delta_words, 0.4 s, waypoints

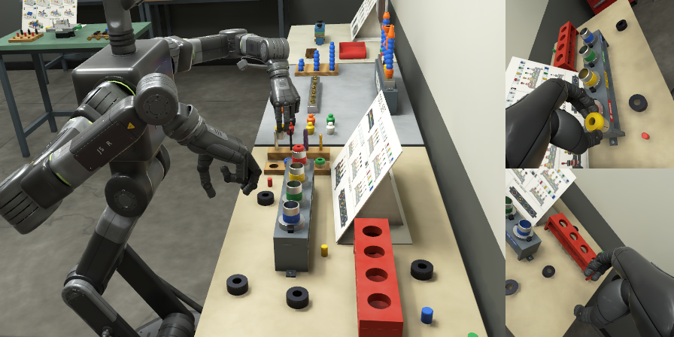R -77 490 868, 0 100 0, 98 0 21, 48, tips 15 15 124, 24 78 125, 6 79 126, -10 41 66, -21 39 60. L 41 623 1457, 0 100 0, -19 0 98, 24, tips 15 -26 125, 24 -66 126, 6 -65 125, -10 -43 56, -22 -42 51. Base. Camera 832, -3 46 89, 100 7 0

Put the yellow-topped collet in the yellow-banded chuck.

R down 1 near 1 tipaway 0 open 1t500500500i500500500m500500500r500500500l501500500 L right 30 up 26 near 138 tipaway 0 close 15t502483496i499509498m500507498r500500500l501501501 B500500500
